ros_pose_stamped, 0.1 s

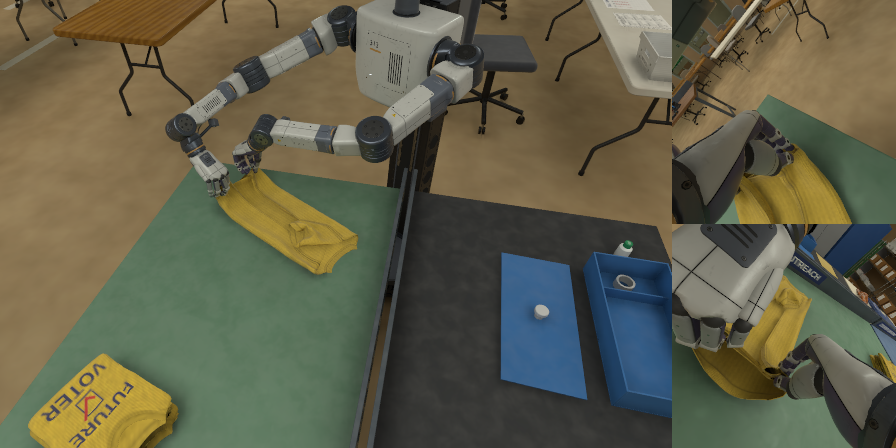R 648 -230 868, 0 0 -100, -5 100 0, 0, tips 16 40 125, 22 52 126, 8 52 126, -13 47 122, -28 49 109. L 511 -238 870, 1 0 -100, -6 100 0, 0, tips 14 -39 125, 21 -54 127, 2 -51 127, -12 -47 121, -28 -49 109. Camera 1187 727 1769, -52 -46 -71, -66 75 0
right_pose: {position: {x: 0.6478, y: -0.2299, z: 0.8683}, orientation: {x: 0.027, y: -1.000, z: -0.001, w: 0.001}}
right_gripper: {position: 0.0000}
right_thumb: {thumb_x: 0.0158, thumb_y: 0.0400, thumb_z: 0.1248}
right_index: {index_x: 0.0219, index_y: 0.0525, index_z: 0.1259}
right_middle: {middle_x: 0.0081, middle_y: 0.0525, middle_z: 0.1260}
right_ring: {ring_x: -0.0127, ring_y: 0.0468, ring_z: 0.1215}
right_little: {little_x: -0.0276, little_y: 0.0490, little_z: 0.1092}
left_pose: {position: {x: 0.5107, y: -0.2375, z: 0.8701}, orientation: {x: -0.029, y: 1.000, z: 0.001, w: 0.003}}
left_gripper: {position: 0.0000}
left_thumb: {thumb_x: 0.0144, thumb_y: -0.0394, thumb_z: 0.1247}
left_index: {index_x: 0.0213, index_y: -0.0537, index_z: 0.1266}
left_middle: {middle_x: 0.0021, middle_y: -0.0511, middle_z: 0.1273}
left_ring: {ring_x: -0.0125, ring_y: -0.0471, ring_z: 0.1213}
left_little: {little_x: -0.0278, little_y: -0.0486, little_z: 0.1092}

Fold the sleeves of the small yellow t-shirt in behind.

right_pose: {position: {x: 0.6470, y: -0.2166, z: 0.8908}, orientation: {x: 0.027, y: -1.000, z: -0.001, w: 0.002}}
right_thumb: {thumb_x: 0.0216, thumb_y: 0.0829, thumb_z: 0.0984}
right_index: {index_x: 0.0189, index_y: 0.0283, index_z: 0.1131}
right_middle: {middle_x: 0.0047, middle_y: 0.0384, middle_z: 0.1185}
right_ring: {ring_x: -0.0126, ring_y: 0.0468, ring_z: 0.1211}
right_little: {little_x: -0.0276, little_y: 0.0497, little_z: 0.1092}
left_pose: {position: {x: 0.5096, y: -0.2231, z: 0.8915}, orientation: {x: -0.028, y: 1.000, z: 0.002, w: 0.001}}
left_thumb: {thumb_x: 0.0214, thumb_y: -0.0830, thumb_z: 0.0990}
left_index: {index_x: 0.0186, index_y: -0.0254, index_z: 0.1126}
left_middle: {middle_x: 0.0057, middle_y: -0.0349, middle_z: 0.1181}
left_ring: {ring_x: -0.0124, ring_y: -0.0472, ring_z: 0.1216}
left_little: {little_x: -0.0278, little_y: -0.0491, little_z: 0.1093}
